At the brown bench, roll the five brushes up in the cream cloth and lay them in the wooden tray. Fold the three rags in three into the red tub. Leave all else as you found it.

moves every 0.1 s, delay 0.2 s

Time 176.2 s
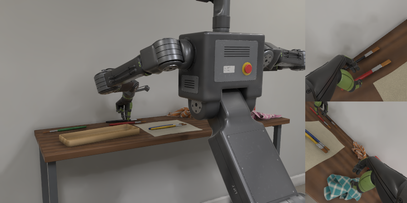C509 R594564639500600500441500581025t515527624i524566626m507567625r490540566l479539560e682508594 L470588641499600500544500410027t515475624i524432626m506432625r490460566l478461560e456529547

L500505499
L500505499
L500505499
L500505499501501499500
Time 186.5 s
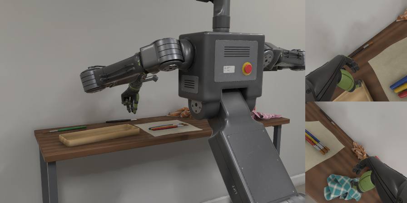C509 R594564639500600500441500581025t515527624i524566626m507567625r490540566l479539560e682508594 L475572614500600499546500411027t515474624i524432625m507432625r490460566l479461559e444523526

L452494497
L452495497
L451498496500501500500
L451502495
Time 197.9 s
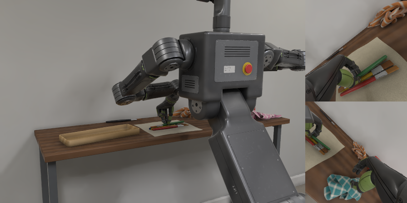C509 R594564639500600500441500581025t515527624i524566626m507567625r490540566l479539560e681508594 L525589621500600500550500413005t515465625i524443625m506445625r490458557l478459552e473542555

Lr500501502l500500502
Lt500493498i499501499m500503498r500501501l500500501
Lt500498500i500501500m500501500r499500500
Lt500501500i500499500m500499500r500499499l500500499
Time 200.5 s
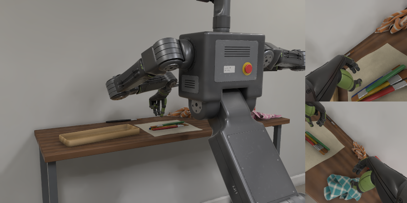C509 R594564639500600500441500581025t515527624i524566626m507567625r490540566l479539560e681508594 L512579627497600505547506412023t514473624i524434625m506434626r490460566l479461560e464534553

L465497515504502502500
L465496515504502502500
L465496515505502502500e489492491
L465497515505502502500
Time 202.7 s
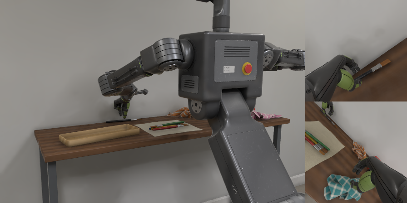C509 R594564639500600500441500581025t515527624i524566626m507567625r490540566l479539560e682508594 L464587655490597522539524411023t514473624i524434625m506434626r490460566l479461560e460532549

L499503500
L499504500501500501500
L499505500
L500505500500499500500
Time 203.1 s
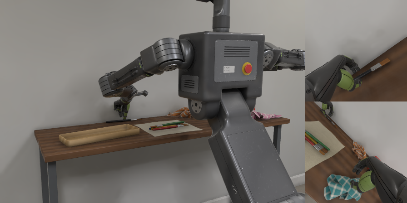C509 R594564639500600500441500581025t515527624i524566626m507567625r490540566l479539560e682508594 L464589656490597523539525411023t514473624i524434625m506434626r490460566l479461560e461533549

L500505499499499499500
L499504499499500499500
L499503498498500499500
L500501498498500499500
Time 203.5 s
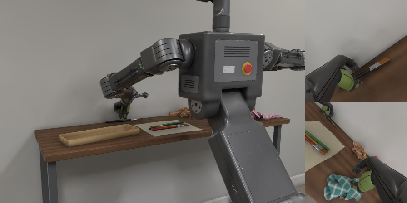C509 R594564639500600500441500581025t515527624i524566626m507567625r490540566l479539560e682508594 L464591656490597522540525412023t514473624i524434625m506434626r490460566l479461560e462534550

L500500498498500499500
L501500498497500499500
L501499498497500498500
L501499498497501498500t501501500
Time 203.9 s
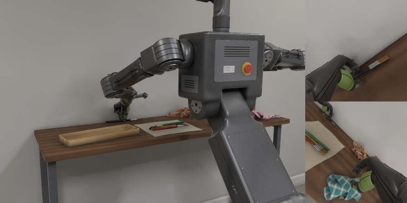C509 R594564639500600500441500581025t515527624i524566626m507567625r490540566l479539560e682508594 L464592656491598519540521411023t515472624i524434625m506434626r490460566l479461560e462533551

L500499498498500499500
L500499498498500499500t500501500
L500500498497500498500
L500500499497500499500
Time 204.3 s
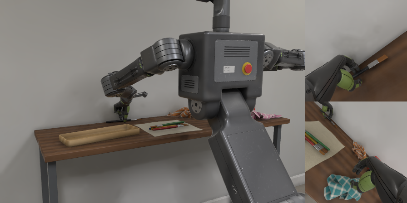C509 R594564639500600500441500581025t515527624i524566626m507567625r490540566l479539560e682508594 L464592655493599515540517410023t515473624i524434625m506433626r490460566l479461560e462532552

L500499498498500499500
L501499497498500499500
L500499497497500499500
L500500498497500498500
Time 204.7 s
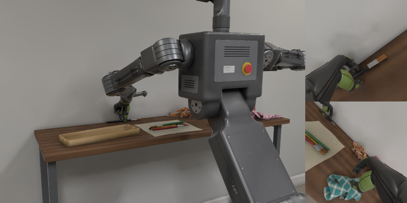C509 R594564639500600500441500581025t515527624i524566626m507567625r490540566l479539560e682508594 L465593655495599511540512409024t515473624i524434625m506433626r490460566l479461560e463531553

L501500498497500498500
L501499497
L501499497498500499500
L500499497497500499500
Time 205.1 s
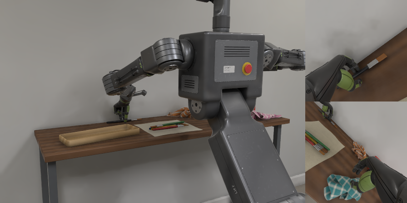C509 R594564639500600500441500581025t515527624i524566626m507567625r490540566l479539560e682508594 L465593654497600507541507409024t515473624i524434625m506433626r490460566l479461560e463531554

L501499498497500499500
L501499498498500499500
L500499498499500499500
L500499498499500499500
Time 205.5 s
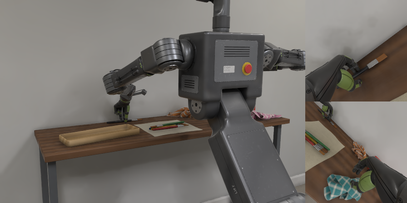C509 R594564639500600500441500581025t515527624i524566626m507567625r490540566l479539560e682508594 L465593653498600503541503409024t515473624i524434625m506433626r490460566l479461560e464530555

L500499498499500499500e500496503
L500499498499500499500
L499499498499500500500
hold
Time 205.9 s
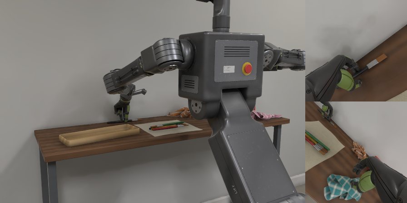C509 R594564639500600500441500581025t515527624i524566626m507567625r490540566l479539560e682508594 L466593653500600501541501409024t515473624i524434625m506433626r490460566l479461560e464529556

hold
Lt500495500i500504500m500506500
hold
Li500504500m500506500
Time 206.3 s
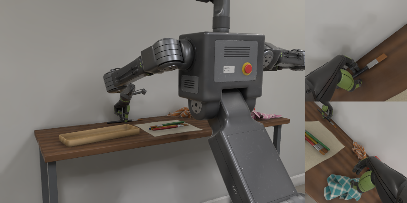C509 R594564639500600500441500581025t515527624i524566626m507567625r490540566l479539560e682508594 L466593653500600500541500409024t515473624i524434625m506433626r490460566l479461560e464529556

Lt500496500i500505500m500506499
Lt500496500m500506499
Lt500496500i500505500m500505500
Lt500501500i500505500m500499500
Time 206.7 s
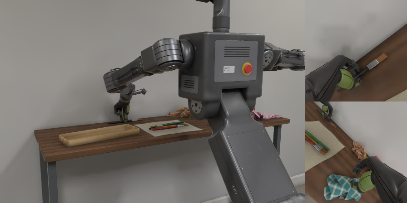C509 R594564639500600500441500581025t515527624i524566626m507567625r490540566l479539560e682508594 L466593653500600500541500409011t515467624i524440625m506441625r490460566l479461560e464529556

Lt500496499i499501500m500501499
Lt501490497i499502498m500504497r500500498l500500498
Lt502485495i499504497m500506497r500500497
Li499505498l501500497
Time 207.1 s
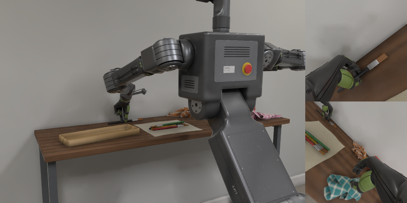C509 R594564639500600500441500581025t515527624i524566626m507567625r490540566l479539560e682508594 L466593653500600500541500409010t515468625i524442626m506442625r490460566l479461560e464529556

Li499506498m500506498r500500497
Lt501488496r500500497l501499498
Lr500500497l501500498
Lr500500497l500500498
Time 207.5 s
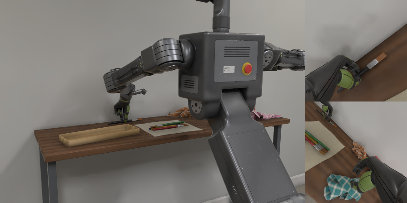C509 R594564639500600500441500581025t515527624i524566626m507567625r490540566l479539560e682508594 L466593653500600500541500409008t516465624i524441625m506442625r490460562l479461556e464529556

L500497498
L501492497r500499497l500500498
L501485496
L502479495
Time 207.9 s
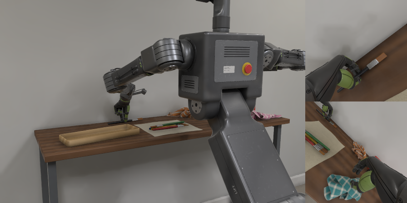C509 R594564639500600500441500581025t515527624i524566626m507567625r490540566l479539560e682508594 L466593653500600500541500409008t515465624i524441625m507442625r490460559l479460554e463528555

L506477492m499507497r499499498l500499498
L513479488
L520483485501500500500
L527489482502499500500t500488496r500498499l500499499
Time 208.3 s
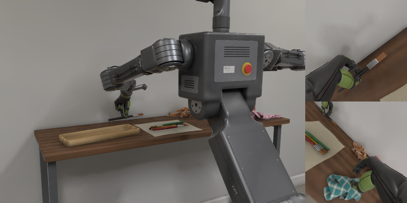C509 R594564639500600500441500581025t515527624i524566626m507567625r490540566l479539560e682508594 L468585650500600500541501409008t515465624i524441625m506443625r490459557l479460552e459526553

L531493480501499501500
L533495479501499501500e497501495
L533496479501499501500
L533496478501499500500
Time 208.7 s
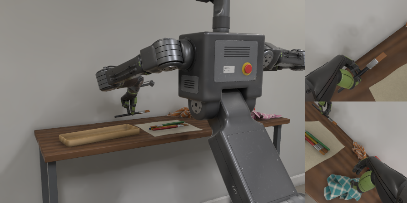C509 R594564639500600500441500581025t515527624i524566626m507567625r490540566l479539560e682508594 L480580643499600503542503409008t515465624i524441625m506443625r490457556l478459551e457526549

L533496478501499500500
L533495479501499501500
L533496479501499501500
L533496479501499500500e507504506
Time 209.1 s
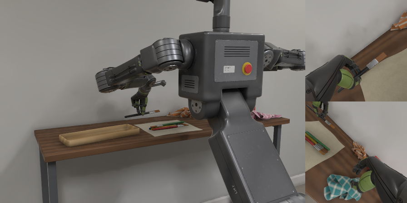C509 R594564639500600500441500581025t515527624i524566626m507567625r490540566l479539560e682508594 L494579633498600505543505410008t515465624i524442625m506443625r490457556l478458551e458529549

L533496479501499500500e508504508
L533496480502499501500e511506510
L533500480502499501500e514509510
L531504482503499502500
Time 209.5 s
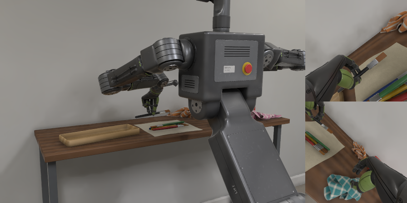C509 R594564639500600500441500581025t515527624i524566626m507567625r490540566l479539560e681508594 L509577625497600507545508411008t515465624i524442625m506443625r490457556l478458551e461531551

L528509485504499502500
L524512488504499502500
L519512491503499502500
L514509494503499502500
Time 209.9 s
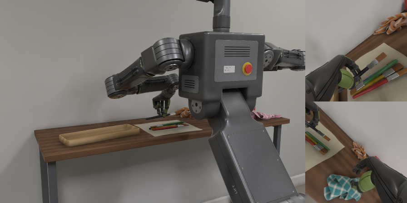C509 R594564639500600500441500581025t515527624i524566626m507567625r490540566l479539560e681508594 L522580618494599512546513412008t515465624i524442625m506443625r490457556l478458551e468537555

L508506496
L503502498
hold
hold
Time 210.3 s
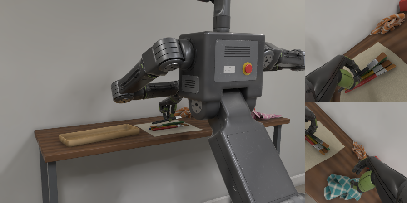C509 R594564639500600500441500581025t515527624i524566626m507567625r490540566l479539560e681508594 L527584616492598515547517413008t515465624i524442625m506443625r490457556l478458551e472540556

hold
L500501499500501501500
L500502499500502501500
L500503499499502501500
L499503499499502502500
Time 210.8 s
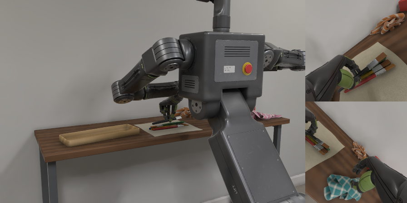C509 R594564639500600500441500581025t515527624i524566626m507567625r490540566l479539560e681508594 L527584616492598515546517413008t515465624i524442625m506443625r490457556l478458551e472540556

L500503499499503502500
L500503500
L500504499500501501500
L500505499500500502500
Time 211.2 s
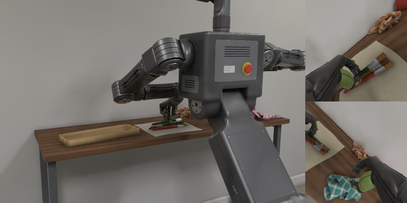C509 R594564639500600500441500581025t515527624i524566626m507567625r490540566l479539560e681508594 L527586616490598514542517411008t515465624i524442625m506443625r490457556l478458551e472540556

L500504499
L499502499
hold
Lt500489497
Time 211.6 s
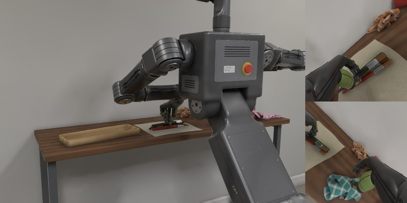C509 R594564639500600500441500581025t515527624i524566626m507567625r490540566l479539560e681508594 L527588616488598514542518411008t515465624i524442625m506443625r490457556l478458551e473541556

hold
Lt500491497i499504499m500506497
Lt500496499i500501500m500502499
L500499499t500501500i500499500m500499500
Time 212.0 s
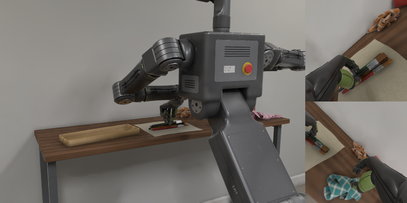C509 R594564639500600500441500581025t515527624i524566626m507567625r490540566l479539560e681508594 L527588616488598514542518411008t515466624i524442625m506443625r490457556l478458551e473541556

Lt500502500i500496500m500496500
Lt500503500i500495500m500496500
hold
Lm500498500
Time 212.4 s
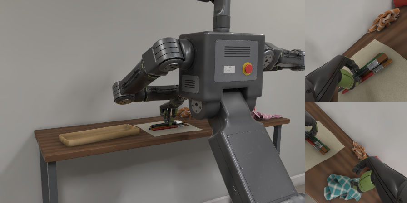C509 R594564639500600500441500581025t515527624i524566626m507567625r490540566l479539560e681508594 L527588616488598514542518411012t515468624i524440625m506440625r490457556l478458551e473541556

hold
hold
hold
R494499496t500497500i500503500m500503500 L500494499t500505500i500493500m500493500r500501504l500501503e499494504
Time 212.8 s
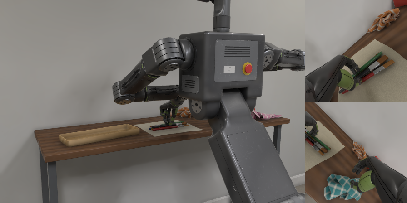C509 R594564639500600500441500581025t515527624i524566626m507567625r490540566l479539560e681508594 L527588616488598514542518411017t515470624i524437625m506438625r490457556l478458551e473541556

R488500492500501500500 L499488498t500506500i500491500
R480502487500502500500 L498482497i500494500r500502507l501502506
R474504482500503500500 L496479494499500499500i500499500l501501503
R470506480500503500500 L491483487498500497500r500500504
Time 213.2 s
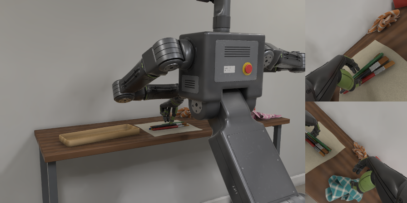C509 R591564637500600500442500581029t515525624i524569626m507569625r490540566l479539560e679515597 L527585616488598514542518411028t515474624i524430625m506432625r490458559l478460553e472538557

R469508479499503501500 L486489481498500495500r500500502l500500502
R469509478499504502500 L482494477498500494500r500500502
R470509477499504502500 L481496475498500494500e476496475
R470509478499503502500 L481497474498499494500r500500502l500500502e476494474
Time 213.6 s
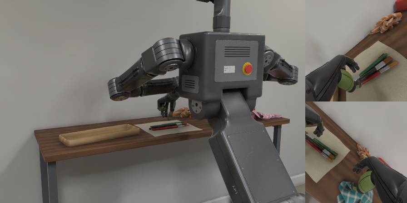C509 R578568629498600499446500584030t514524624i524569626m507570625r490540566l479539560e667532603 L523579610493599512543513411029t514476624i524431625m506431625r490459564l478461557e464537551

R471510479499503502500 L482497474498499494500r500501501
R473513479499503501500 L485500475498500494500
R476515479499503501500 L488503476497500495500l501500501
R481519480499503502500 L493508479497500496500
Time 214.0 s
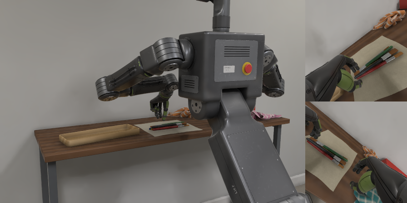C509 R565573620495600498450500587030t515524624i524569626m507570625r490540566l479539560e653546605 L515578599502600508544507411029t514476624i524431625m506431625r490460566l478461559e454535539

R487522482499503502500 L498512482498500498500
R492519486500502501500e492512493 L501511487498500499500
R495513491500501500500 L502508491
R498506496500501500500 L501504495
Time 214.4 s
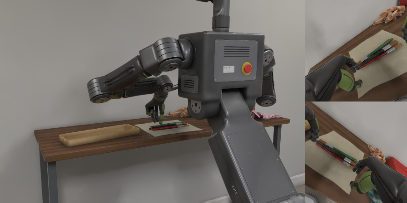C509 R558581612493600496454500589030t515524624i524569626m507570625r490540566l479539560e646554602 L513582591507600505544501410029t514476624i524431625m506431625r490460566l479461560e451536532

hold
hold
R500499499
hold
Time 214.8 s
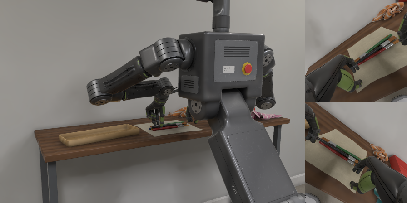C509 R556584610493600496455500589030t515524624i524569626m507570625r490540566l479539560e645555601 L513584589508600504544500410029t514476624i524431625m506431625r490460566l479461560e451537531

hold
L501499500
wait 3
R501502498 L501502499
R501505498 L501505499
R501507498 L501507499
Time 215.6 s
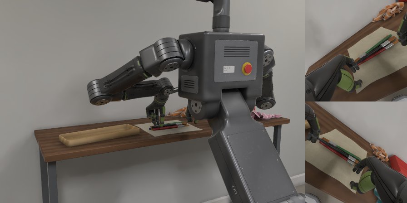C509 R556584610493600496455500589030t515524624i524569626m507570625r490540566l479539560e645555601 L513584589508600504544500410029t514476624i524431625m506431625r490460566l479461560e452537531

R501508499 L500509499500500501500
R501509499 L500510499e502502501
R501509498 L501510499e501501501
R501508498 L501508499
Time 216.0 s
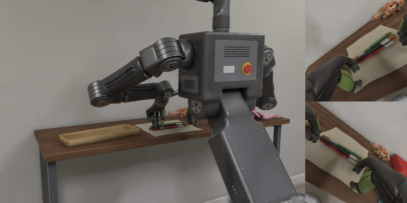C509 R557588610493600496455500589030t515524624i524569626m507570625r490540566l479539560e646556600 L513589589507600503544500410029t514476624i524431625m506431625r490460566l479461560e452539531

R501506499501500499500 L501506499
L500503499
R500500499
hold
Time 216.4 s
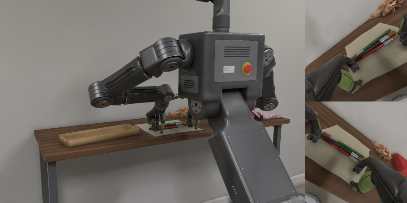C509 R557591610494600497455500589030t515524624i524569626m507570625r490540566l479539560e647557599 L514592589507600504544500410029t514476624i524431625m506431625r490460566l479461560e453540530

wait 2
R500500499 L500500499
R500501499 L501501499
R500502499 L501502499
R500502499 L501502500
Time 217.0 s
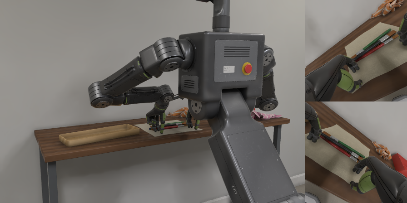C509 R557592610494600497455500589030t515524624i524569626m507570625r490540566l479539560e647557598 L514592589507600504544500410029t514476624i524431625m506431625r490460566l479461560e453540530

R500502499 L500502500
R500502499 L500502499
R501502498 L500502499
R501503498 L500503499
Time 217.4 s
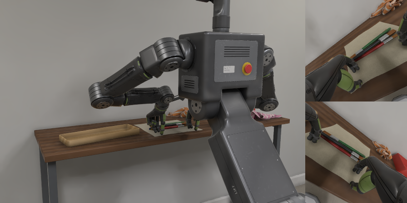C509 R557593610494600497455500589030t514524624i524569626m507569625r490540566l479539560e647557598 L514593589507600504544500410029t515476624i524431625m506431625r490460566l479461560e453540530

hold
R500502499t501500500m499500501 L500502499t501500500
hold
Lm500499501
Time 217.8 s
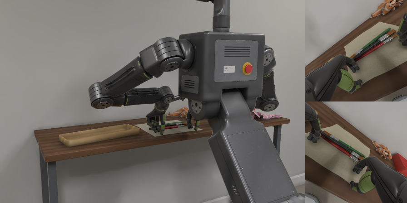C509 R557593610493600497455499589030t514524624i524569626m506570625r490540566l479539560e647557598 L514593589507600504544500410029t515475624i524431625m506431625r490460566l479461560e453540530

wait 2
Rt500505500i500494500m500496501 Lt500496500i500504500m500504500
hold
Ri500494500 Lt500496500m500504500
Rt500504500i500494500m500495500 L500501499t500496500i500504500m500504500
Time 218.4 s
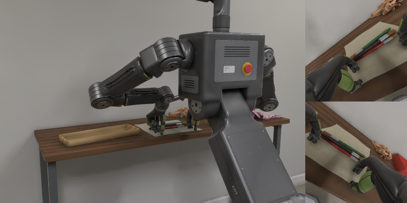C509 R556592610493600498455499589023t515527624i524565626m506567625r490540566l479539560e647557598 L514593589507600504544500410025t515474624i524433625m506434625r490460566l479461560e453540530

Rt500504500i500494500 Lt500496500m500504500
Ri500494499m500495500 Lt500496500i500504500m500504500
Rt500504500i500494499m500496500 L500502499t500496500i500504500m500504500
Rt500504500i500494500m500496501 Lt500496500i500504500m500504500
